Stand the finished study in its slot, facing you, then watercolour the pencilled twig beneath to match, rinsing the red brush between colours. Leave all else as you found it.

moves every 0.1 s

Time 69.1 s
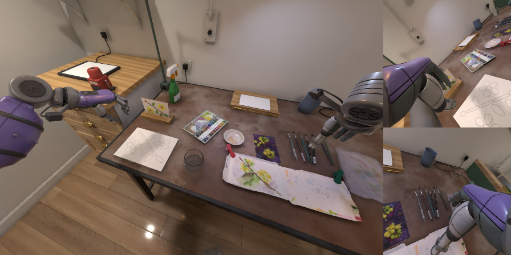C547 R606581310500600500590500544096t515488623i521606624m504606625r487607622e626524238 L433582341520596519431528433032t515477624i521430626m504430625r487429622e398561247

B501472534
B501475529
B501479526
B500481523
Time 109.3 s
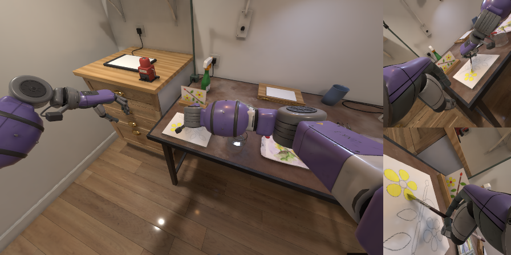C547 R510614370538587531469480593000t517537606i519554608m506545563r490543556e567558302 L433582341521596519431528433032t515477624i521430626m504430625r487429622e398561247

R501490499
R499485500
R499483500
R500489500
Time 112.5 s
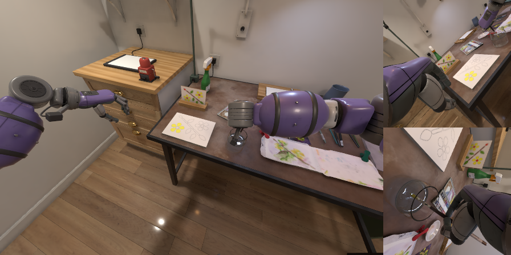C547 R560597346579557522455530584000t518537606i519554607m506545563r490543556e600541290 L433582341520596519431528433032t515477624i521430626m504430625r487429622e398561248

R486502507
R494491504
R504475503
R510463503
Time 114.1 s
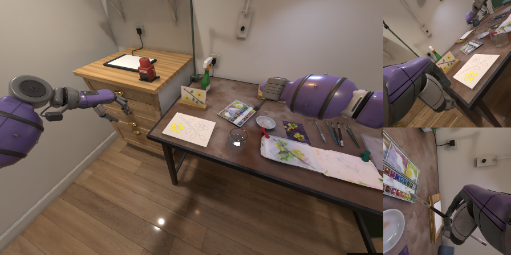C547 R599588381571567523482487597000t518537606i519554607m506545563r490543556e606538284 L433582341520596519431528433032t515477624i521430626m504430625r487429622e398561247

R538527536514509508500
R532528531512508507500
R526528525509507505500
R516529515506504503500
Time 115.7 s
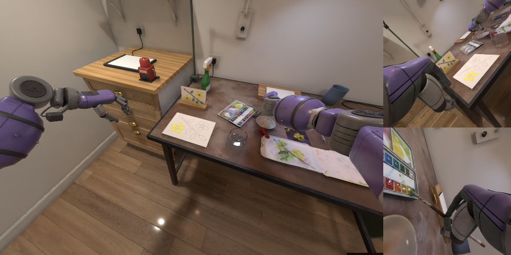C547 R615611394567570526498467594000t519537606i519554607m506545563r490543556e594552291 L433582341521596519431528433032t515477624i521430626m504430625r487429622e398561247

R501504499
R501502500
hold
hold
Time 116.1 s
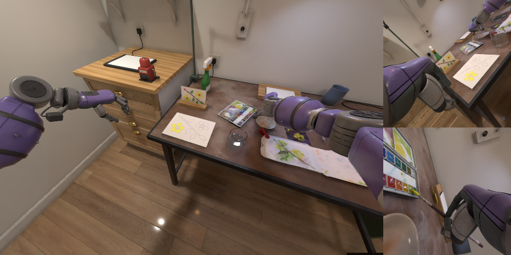C547 R615612394567570526498467594000t518537606i519554607m506545563r490543556e593553291 L433582341521596519431528433032t515477624i521430626m504430625r487429622e398561247

hold
hold
hold
hold
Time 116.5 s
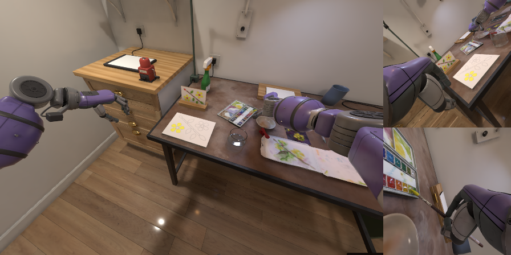C547 R615612394567570526498467594000t518537606i519554607m506545563r490543556e593553291 L433582341521596519431528433032t515477624i521430626m504430625r487429622e398561247

hold
R500488500e506491500
R498477499e511485498
R492472497500499500500e514483495
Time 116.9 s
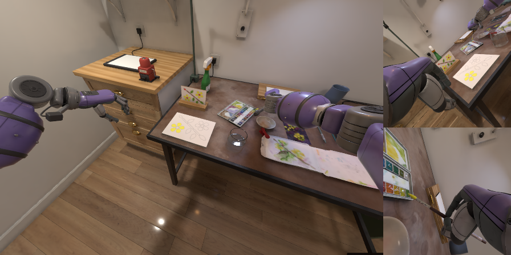C547 R614606394567570526498467594000t518537606i519554607m506545563r490543556e596550291 L433582341521596519431528433032t515477624i521430626m504430625r487429622e398561247

R482476495499497501500
R469485492497495502500
R457494489496494503500
R450500486496493504500
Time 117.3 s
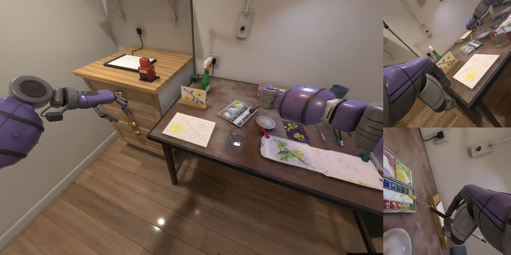C547 R600600390562573528491470595000t517537606i519554608m506545563r490543556e600545288 L433582341521596519431528433032t515477624i521430626m504430625r487429622e398561247

R445502485496493504500
R444502485496492504500e497498504
R445502486496492504500e494498506
R444502486495492504500e492500507
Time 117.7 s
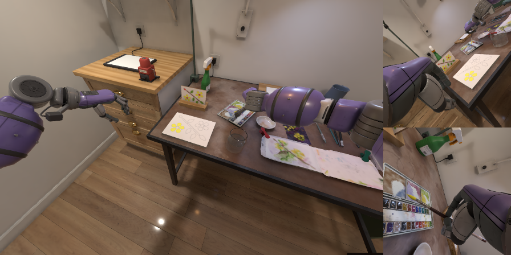C547 R579601385556577531483474595000t517537606i519554608m506545563r490543556e599545289 L433582341521596519431528433032t515477624i521430626m504430625r487429622e398561247

R443502486495492504500e489502509
R443502485496492504500e487503510
R447502486496493504500
R454507488496494503500
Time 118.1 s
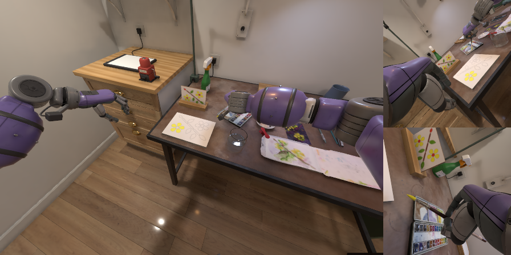C547 R553602378547583532473479594000t517537606i519554608m506545563r490543556e594546293 L433582341521596519431528433032t515477624i521430626m504430625r487429622e398561247

R464512491497495502500
R477518495498496502500
R489520498
R497515499
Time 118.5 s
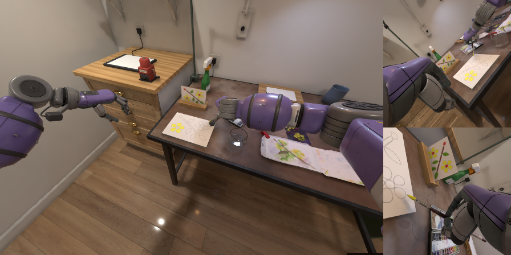C547 R544610376544584532469481593000t517537606i519554608m506545563r490543556e589550295 L433582341521596519431528433032t515477624i521430626m504430625r487429622e398561247

hold
hold
hold
hold
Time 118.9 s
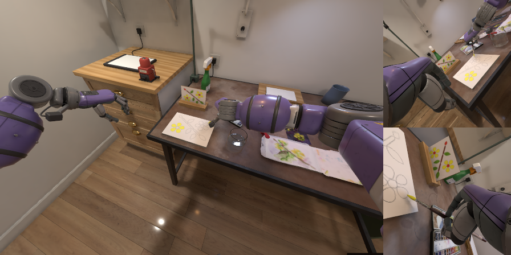C547 R544610376544584532469481593000t517537606i519554608m506545563r490543556e589551295 L433582341521596519431528433032t515477624i521430626m504430625r487429622e398561247

hold
hold
hold
R500503500
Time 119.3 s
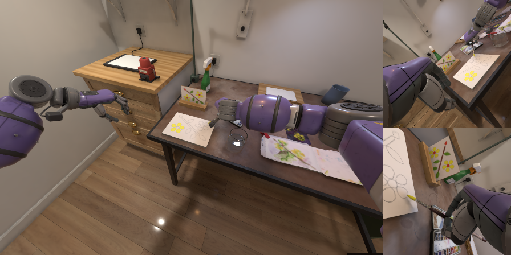C547 R544610376544584532469481593000t517537606i519554608m506545563r490543556e589551295 L433582341521596519431528433032t515477624i521430626m504430625r487429622e398561247

R500505500
R501507500
R502506501
R500504505
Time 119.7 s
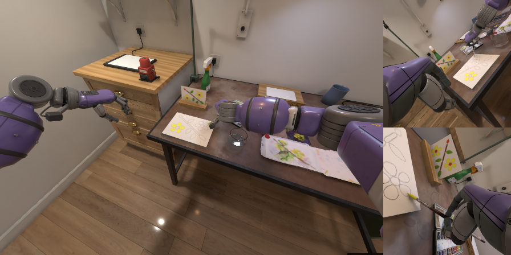C547 R545613377544584532469481593000t517537606i519554608m506545563r490543556e589552295 L433582341521596519431528433032t515477624i521430626m504430625r487429622e398561247

R496501507
R492500505
R491499500t502511495e494498504
R493499493
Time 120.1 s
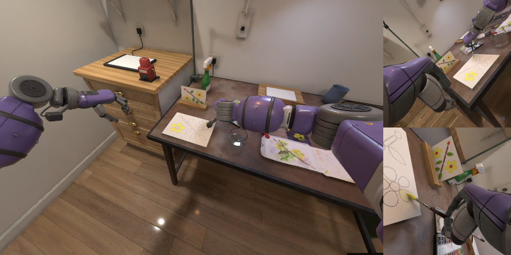C547 R542613378544584532469481593000t517537606i519554608m506545563r490543556e586552297 L433582341521596519431528433032t515477624i521430626m504430625r487429622e398561247

R496500489
R503501491
R507500495
R507500501
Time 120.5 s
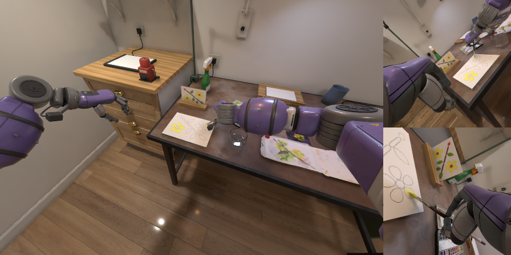C547 R543613375544584532469481593000t518537606i519554608m506545563r490543556e588552295 L433582341521596519431528433032t515477624i521430626m504430625r487429622e398561247

R504500506
R499495506
R494490504
R487492503
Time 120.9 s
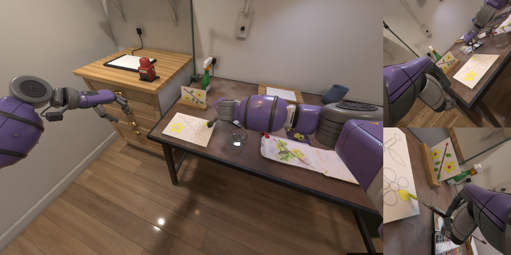C547 R542610377544584532469481593000t518537606i519554608m506545563r490543556e588551296 L433582341521596519431528433032t515477624i521430626m504430625r487429622e398561247

R483498504
R487505504
R494509504
R499508506
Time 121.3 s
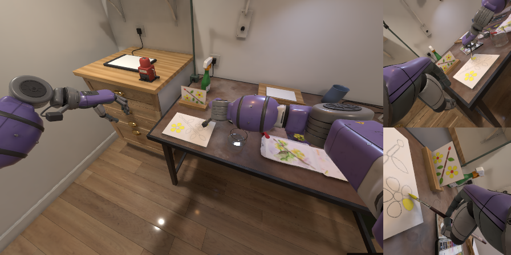C547 R537613379544584532469481593000t518537606i519554608m506545563r490543556e583553298 L433582341521596519431528433032t515477624i521430626m504430625r487429622e398561247

R500503509
R497500509
R494500507
R492500501e493498504
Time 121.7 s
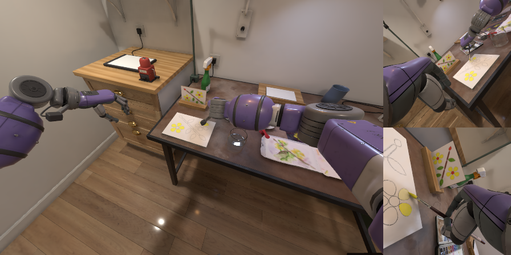C547 R536613382544584532469481593000t518537606i519554608m506545563r490543556e580554299 L433582341521596519431528433032t515477624i521430626m504430625r487429622e398561247

R494500495
R498500490
R503501488
R506500494
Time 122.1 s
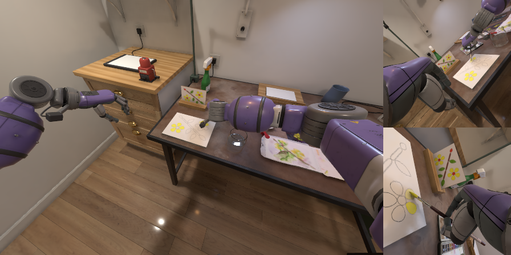C547 R535613378544584532469481593000t518537606i519554608m506545563r490543556e581553299 L433582341521596519431528433032t515477624i521430626m504430625r487429622e398561247

R505499500
R499494498
R493490493
R491497490
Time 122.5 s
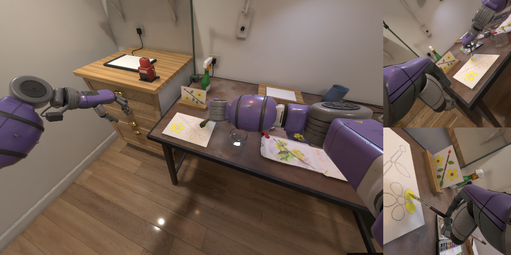C547 R534611376543584532469481593000t518537606i519554608m506545563r490543556e582552299 L433582341521596519431528433032t515477624i521430626m504430625r487429622e398561247

R493507491
R494509498
R493504505
R491500505
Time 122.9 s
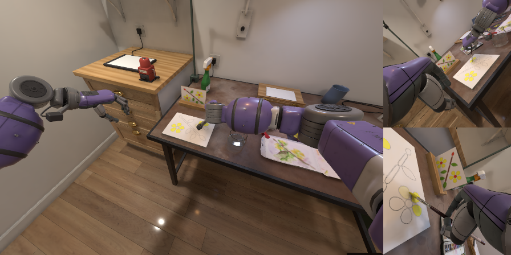C547 R532613376544584532469481593000t518537606i519554608m506545563r490543556e580554299 L433582341521596519431528433032t515477624i521430626m504430625r487429622e398561247

R491500500
R493500494
R498500491
R504500492
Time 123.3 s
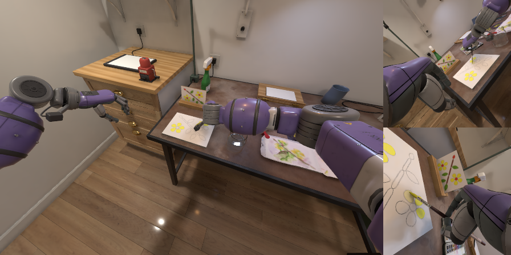C547 R530613374544584532469481593000t518537606i519554608m506545563r490543556e579555299 L433582341521596519431528433032t515477624i521430626m504430625r487429622e398561247

R508500495
R507500500e505496500
R505499504
R503494500
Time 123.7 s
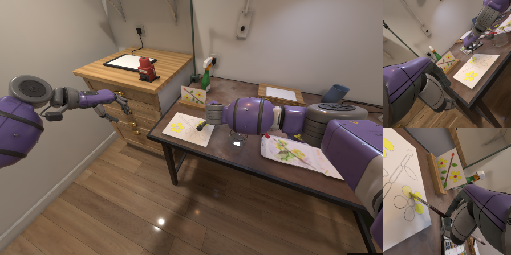C547 R532613374544584532469481593000t518537606i519554608m506545563r490543556e581553299 L433582341521596519431528433032t515477624i521430626m504430625r487429622e398561247

R504490494
R505492491
R506497491
R504501494
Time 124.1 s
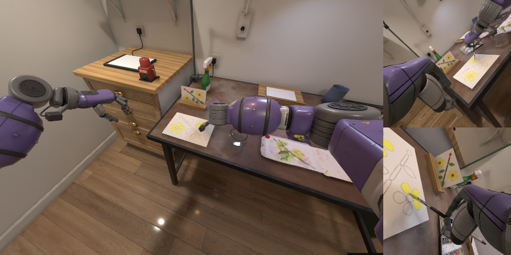C547 R534610370544584532469481593000t518537606i519554608m506545563r490543556e585552297 L433582341521596519431528433032t515477624i521430626m504430625r487429622e398561247

hold
hold
R500500500
hold
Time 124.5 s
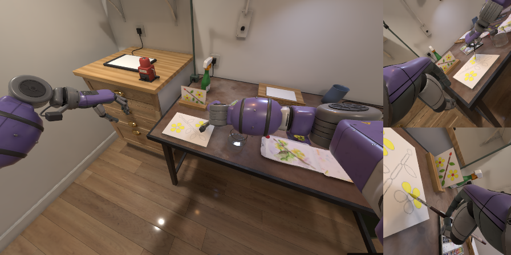C547 R534610370544584532469481593000t518537606i519554608m506545563r490543556e585552297 L433582341521596519431528433032t515477624i521430626m504430625r487429622e398561247

R501503498
R501507496
R502509497500500499500
R502507498
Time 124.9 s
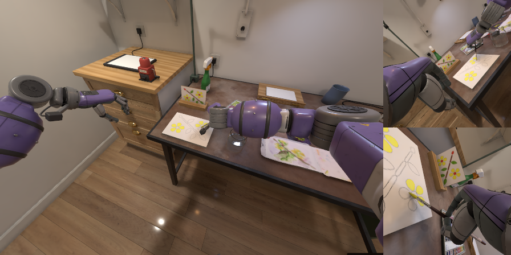C547 R535612369544584532469481593000t518537606i519554608m506545563r490543556e585553297 L433582341521596519431528433032t515477624i521430626m504430625r487429622e398561247

R498503498
R494501496
R495500492
R499500489
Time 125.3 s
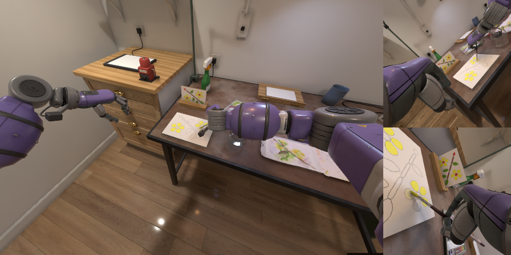C547 R534613366544584532469481593000t518537606i519554608m506545563r490543556e585554296 L433582341521596519431528433032t515477624i521430626m504430625r487429622e398561247

R505500492
R508500497
R507500505
R505500510e499496502
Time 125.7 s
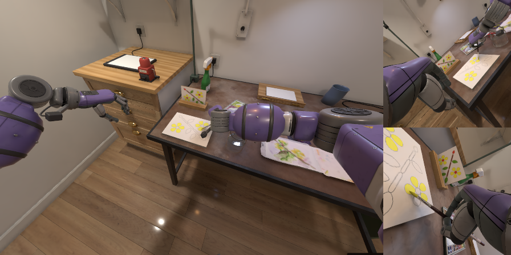C547 R536613366544584532469481593000t518537606i519554608m506545563r490543556e587554295 L433582341521596519431528433032t515477624i521430626m504430625r487429622e398561247

R500500509e496496503
R496500504
R500495501
R506491499
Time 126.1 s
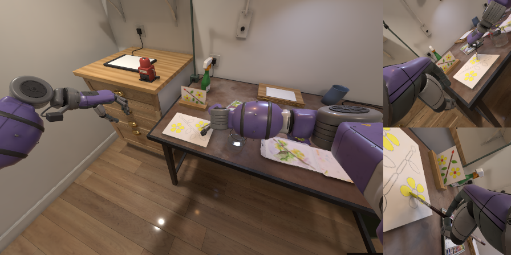C547 R536612368544584532469481593000t518537606i519554608m506545563r490543556e586553296 L433582341521596519431528433032t515477624i521430626m504430625r487429622e399561247

R512497499
R515507498
R514508496
R511503495
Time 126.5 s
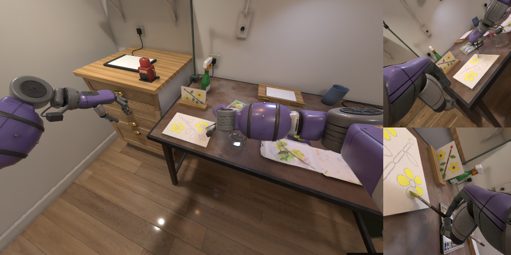C547 R541613367544584532469481593000t518537606i519554608m506545563r490543556e590552294 L433582341521596519431528433032t515477624i521430626m504430625r487429622e398561247

R508500498
R506500504
R501500509t500512494
R496500511
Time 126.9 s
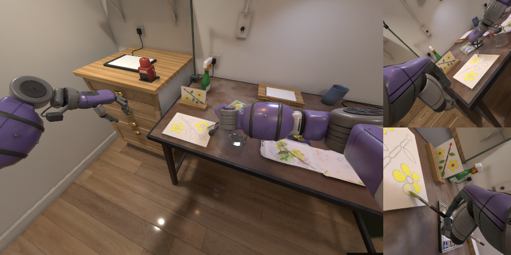C547 R543613369544584532469481593000t518537606i519554608m506545563r490543556e591552293 L433582341521596519431528433032t515477624i521430626m504430625r487429622e398561247

R492500507
R492500502
R496500496
R500499492
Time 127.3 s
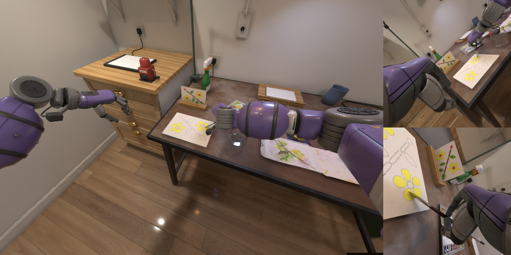C547 R541613369544584532469481593000t518537606i519554608m506545563r490543556e589553294 L433582341521596519431528433032t515477624i521430626m504430625r487429622e398561247

R501495493
R499490497
R499485500e502492502
R499483500e503490502
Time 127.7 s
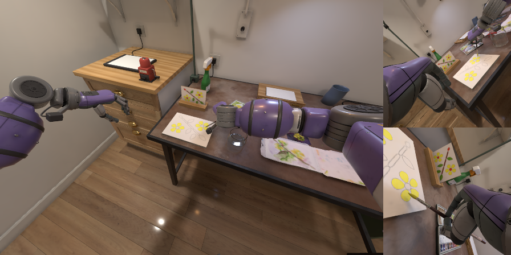C547 R541609368544584532469481593000t518537606i519554608m506545563r490543556e591551294 L433582341521596519431528433032t515477624i521430626m504430625r487429622e398561247

R500489500
R500496500
hold
hold
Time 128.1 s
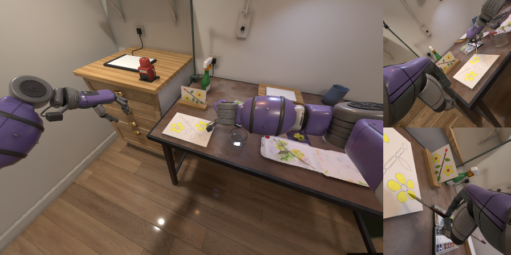C547 R541607368544584532469481593000t518537606i519554608m506545563r490543556e591549294 L433582341521596519431528433032t515477624i521430626m504430625r487429622e398561247

R501488500500500499500
R501475499498499497500
R503468497495497492500
R505466496493495487500
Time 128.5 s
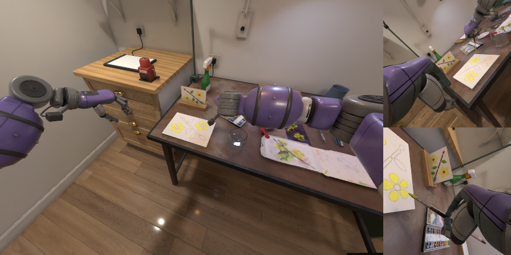C547 R541598367548582530466486593000t518537606i519554608m506545563r490543556e592546295 L433582341521596519431528433032t515477624i521430626m504430625r487429622e398561247

R507468494491494484500
R507471493490493482500e497480506
R510475490489493481500e498480505
R514478485489494481500
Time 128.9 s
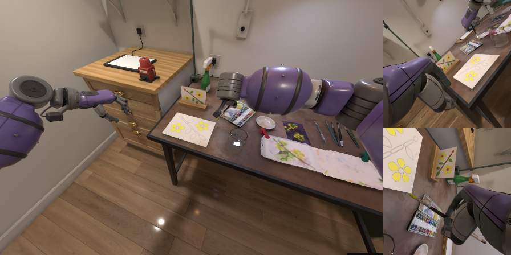C547 R546584363567570524455512589000t518537606i519554608m506545563r490543556e592538297 L433582341521596519431528433032t515477624i521430626m504430625r487429622e398561247

R522483478490494483500
R528488473492495485500
R529495472493496488500
R524502476495497492500
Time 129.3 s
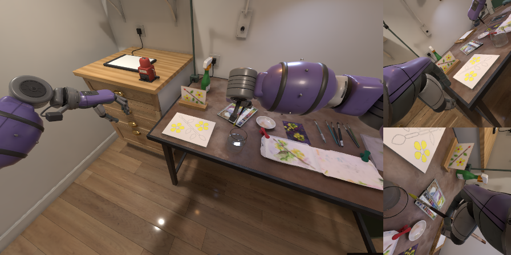C547 R557579352578558523453530583000t518537606i519554608m506545563r490543556e598534293 L433582341521596519431528433032t515477624i521430626m504430625r487429622e398561247

R515515482497499495500
R505526487
R498533491499500499500e498509501
R495536492
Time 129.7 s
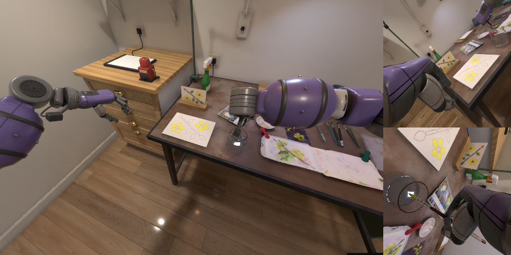C547 R560590347580556522454534582000t518537606i519554608m506545563r490543556e601537290 L433582341521596519431528433032t515477624i521430626m504430625r487429622e398561247

R495534493
R497529494
R504515495
R510500497
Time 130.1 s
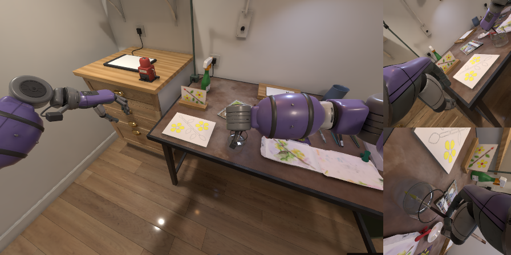C547 R559600344580556522454534582000t518537606i519554608m506545563r490543556e599541290 L433582341521596519431528433032t515477624i521430626m504430625r487429622e398561247

R506492503
R496492509
R487498511
R486504507
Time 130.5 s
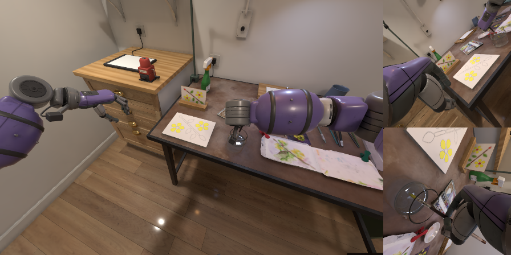C547 R558598347580556522454534582000t518537606i519554608m506545563r490543556e598541291 L433582341521596519431528433032t515477624i521430626m504430625r487429622e398561247

R494508497
R505508490
R513502489
R514495493
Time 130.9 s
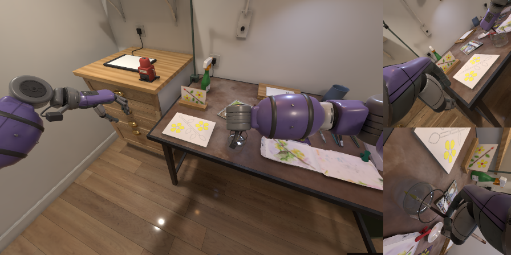C547 R559600345580556522454534582000t518537606i519554608m506545563r490543556e599542290 L433582341521596519431528433032t515477624i521430626m504430625r487429622e398561247

R506491503
R495492510e495494506
R487499511
R486505507
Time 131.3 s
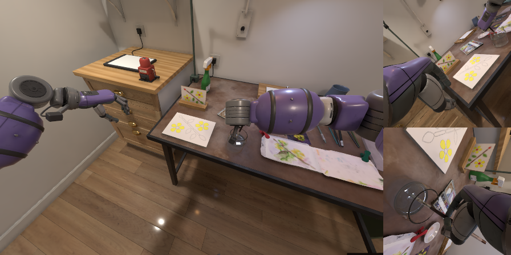C547 R558598347580556522454534582000t518537606i519554608m506545563r490543556e598540291 L433582341521596519431528433032t515477624i521430626m504430625r487429622e398561247

R494509497
R504507490
R513502489
R514495494
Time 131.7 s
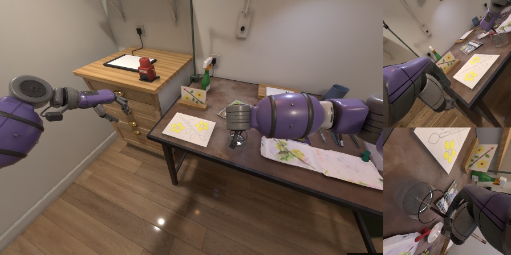C547 R559600345580556522454534582000t518537606i519554608m506545563r490543556e599541291 L433582341521596519431528433032t515477624i521430626m504430625r487429622e398561247

R506491502
R495492510
R487498511
R487502507
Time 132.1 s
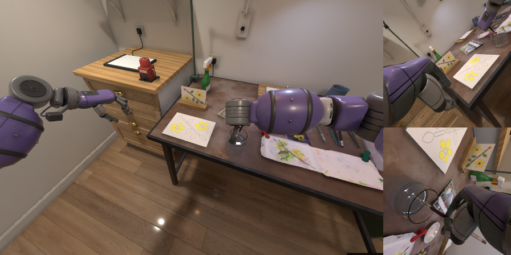C547 R558598347580556522454534582000t518537606i519554608m506545563r490543556e598540291 L433582341521596519431528433032t515477624i521430626m504430625r487429622e398561247

R494492504
R503477503
R509465502
R512461503e511482493
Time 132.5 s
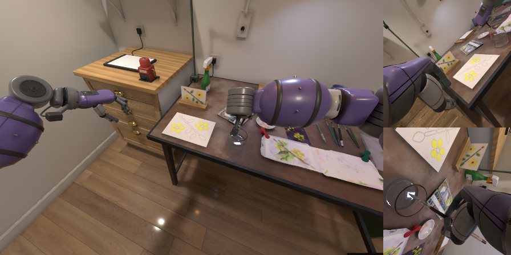C547 R559587349580556522453534582000t518537606i519554608m506545563r490543556e599538291 L433582341521596519431528433032t515477624i521430626m504430625r487429622e398561247

R515466507502501501500e511483492
R518474512503503502500
R526484520506505503500
R533493528509507505500
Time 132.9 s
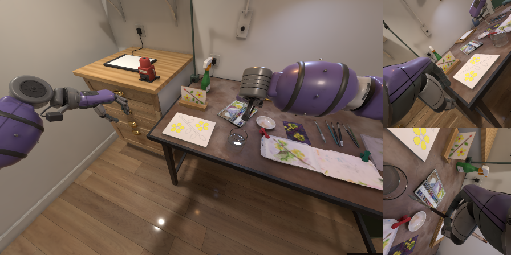C547 R568578355579558522457527586000t518537606i519554608m506545563r490543556e604533287 L433582341521596519431528433032t515477624i521430626m504430625r487429622e398561247

R540500533511508507500
R542504535512508507500
R542509535512509507500
R541514535512509507500
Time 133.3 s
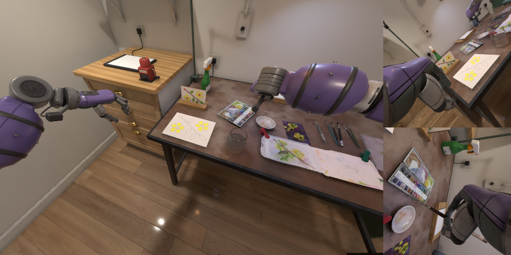C547 R585580369575562521467508594000t518537606i519554608m506545563r490543556e608534283 L433582341521596519431528433032t515477624i521430626m504430625r487429622e398561247

R539518535512508507500e499504501
R538520534512508507500
R538521534512508507500
R537523534512508507500
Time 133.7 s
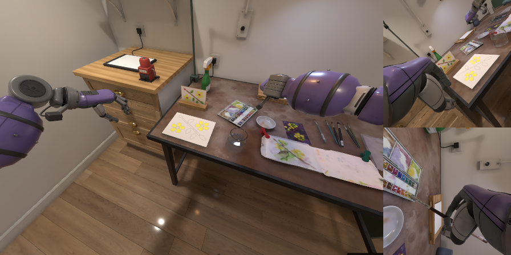C547 R599587382572565522478492597000t518537606i519554608m506545563r490543556e606536284 L433582341521596519431528433032t515477624i521430626m504430625r487429622e398561247

R538524535512509507500
R535523533512508506500
R530525528511507505500
R522526522508505505500
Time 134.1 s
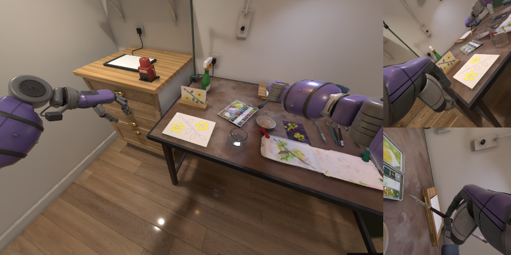C547 R614597395569568524491475596000t518537606i519554608m506545563r490543556e598544290 L433582341520596519431528433032t515477624i521430626m504430625r487429622e398561247

R513527514505503503500
R506524506503501501500
R500516502
hold
